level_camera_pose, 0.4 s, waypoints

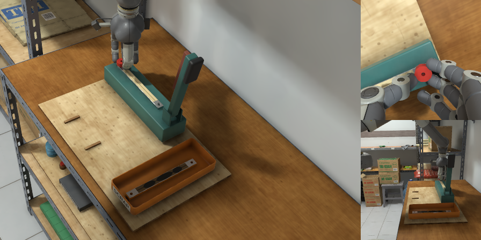R -60 981 1186, 0 100 0, -18 0 98, 15, tips 0 -17 174, 30 17 177, 0 21 178, -30 5 172. Base. Camera 1086, 8 72 69, 99 -11 0
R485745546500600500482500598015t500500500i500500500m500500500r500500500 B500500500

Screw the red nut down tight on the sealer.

R483745545500600500566500575001t500510496i500493498m500487496r500506503
